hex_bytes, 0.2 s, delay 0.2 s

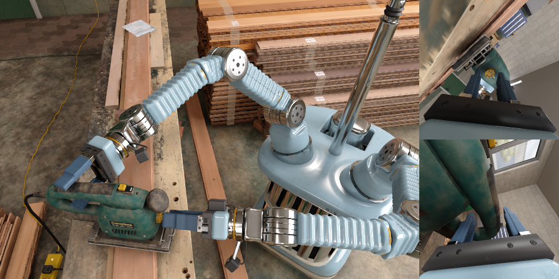R -283 527 358, -47 4 -88, -10 -99 1, 62. L -86 593 338, -99 9 14, -16 -76 -63, 36. Camera 1438, -1 72 69, 100 1 0

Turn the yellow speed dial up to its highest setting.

7FD7FC801800800800D8A8008008008008008009DF
